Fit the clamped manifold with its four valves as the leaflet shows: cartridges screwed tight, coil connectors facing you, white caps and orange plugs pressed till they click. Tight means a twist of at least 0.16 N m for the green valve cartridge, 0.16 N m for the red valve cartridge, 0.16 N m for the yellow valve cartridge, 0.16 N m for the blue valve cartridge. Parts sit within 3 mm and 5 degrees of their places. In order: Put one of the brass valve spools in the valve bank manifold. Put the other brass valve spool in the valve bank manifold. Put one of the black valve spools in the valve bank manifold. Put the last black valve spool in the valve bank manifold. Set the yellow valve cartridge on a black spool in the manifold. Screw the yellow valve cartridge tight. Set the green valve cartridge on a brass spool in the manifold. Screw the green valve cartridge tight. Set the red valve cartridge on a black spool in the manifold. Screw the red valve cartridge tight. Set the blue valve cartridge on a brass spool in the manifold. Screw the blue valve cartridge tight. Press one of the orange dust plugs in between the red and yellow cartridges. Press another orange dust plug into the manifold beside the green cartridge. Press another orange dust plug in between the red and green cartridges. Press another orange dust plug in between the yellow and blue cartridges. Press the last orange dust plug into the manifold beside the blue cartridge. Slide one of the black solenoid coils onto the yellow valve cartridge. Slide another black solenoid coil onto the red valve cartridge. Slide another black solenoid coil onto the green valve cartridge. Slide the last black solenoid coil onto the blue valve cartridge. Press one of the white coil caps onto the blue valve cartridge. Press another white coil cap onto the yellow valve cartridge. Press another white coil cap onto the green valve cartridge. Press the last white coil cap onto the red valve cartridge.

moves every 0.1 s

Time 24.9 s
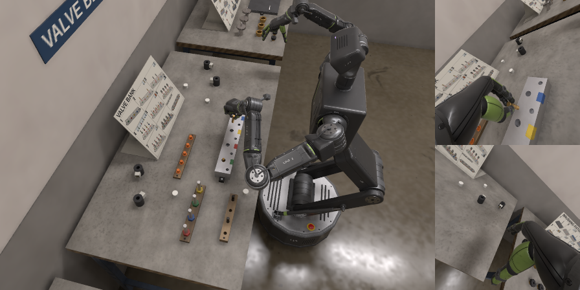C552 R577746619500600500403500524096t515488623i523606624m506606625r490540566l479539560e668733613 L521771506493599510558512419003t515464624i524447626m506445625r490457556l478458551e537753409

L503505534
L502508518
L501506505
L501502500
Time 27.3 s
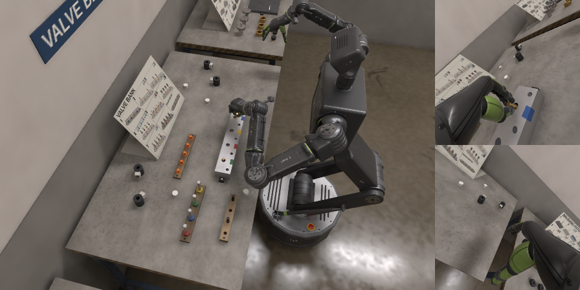C552 R577746619500600500403500524096t515488623i523606624m506606625r490540566l479539560e668733613 L526780515487597519558523422003t515464624i524447626m506445625r490457556l478458551e539762413

L501501498
L500501499499500499500
L499502501496500497500
L498502503494500495500
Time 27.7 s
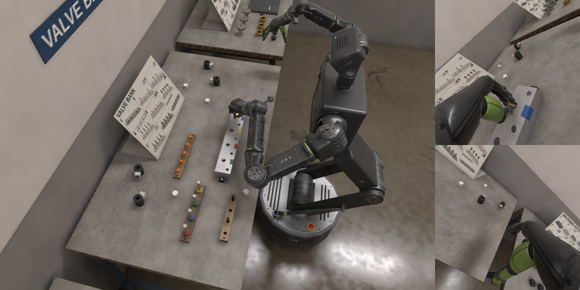C552 R577746619500600500403500524096t515488623i523606624m506606625r490540566l479539560e668733613 L526781515489598517558520421002t514464624i524448625m506445625r490457556l478458551e538761414

L497501504493500494500
L497502504493500494500
L498503503494500495500
L499504502495500497500
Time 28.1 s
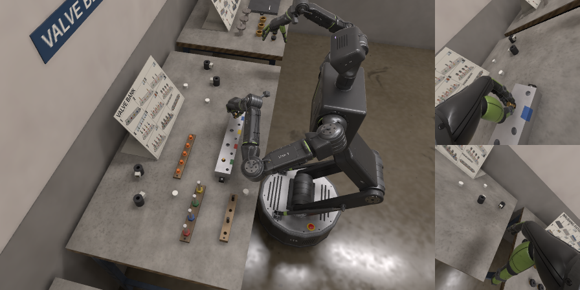C552 R577746619500600500403500524096t515488623i523606624m506606625r490540566l479539560e668733613 L524783517497600507559507420002t514464624i524448625m506445625r490457556l478458551e536759420

L499504500
L500505499
L500504499
L500502499
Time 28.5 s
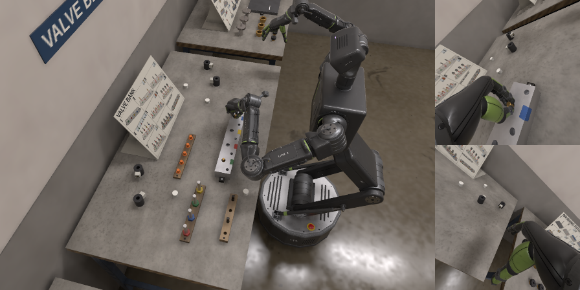C552 R577746619500600500403500524096t515488623i523606624m506606625r490540566l479539560e668733613 L524785517498600504559505419002t514464624i524448625m506445625r490457556l478458551e536759421

hold
L501499499t501492498m500505498
hold
hold
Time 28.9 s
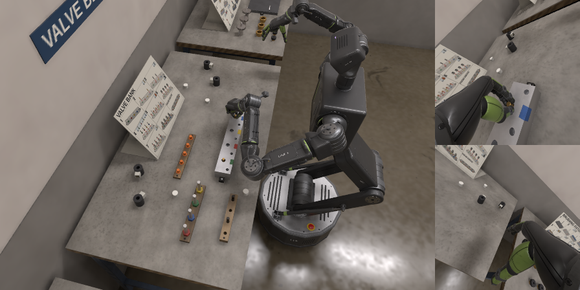C552 R577746619500600500403500524096t515488623i523606624m506606625r490540566l479539560e668733613 L524785517498600504559505420002t514463624i524448625m506445625r490457556l478458551e536759421

hold
L501499498
L502499498
hold
hold
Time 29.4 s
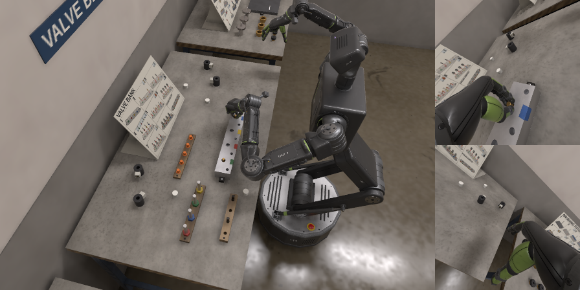C552 R577746619500600500403500524096t515488623i523606624m506606625r490540566l479539560e668733613 L524785517498600504559505420002t514463624i524448625m506444625r490457556l478458551e536759421

L501500499t501495499i499502499m500504499
Lt500499500i500501500m500501500
Lt500502500i500498500m500498500
L501501498t500504500i500497500m500496500
Lt500507500i500492500m500493500r500500501l500500501
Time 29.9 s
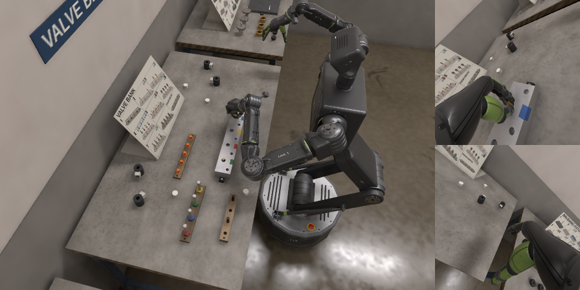C552 R577746619500600500403500524096t515488623i523606624m506606625r490540566l479539560e668733613 L524785517498600504559505419006t514464624i524445625m506441626r490457556l478458551e536759421

L501499498t501513500i501487500m500490499r500502504l501502503
L501489496t501514500i499488499r500501504l500501503
L500480490i499494500m500497500r500502506l501502505
L498480471500501500500t500500501i499499500l501501503
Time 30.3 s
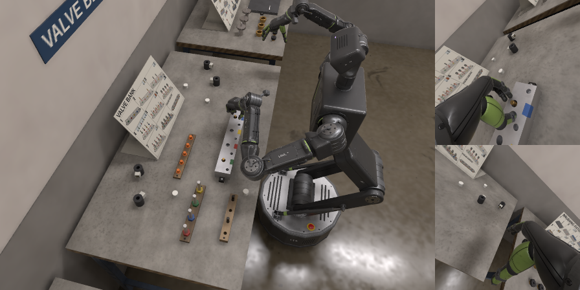C552 R577746619500600500403500524096t515488623i523606624m506606625r490540566l479539560e668733613 L524780514498600504559505419030t515478624i524433625m506433625r490459562l478460556e535757420

L497487450500502500500t500496500r500500504l501500502
L497494438500503500500t500495501r500500502l500500502e519489440
L497498436500503500500r500500502l500500502
L497499437500503500500t500499500r500500502l500501502
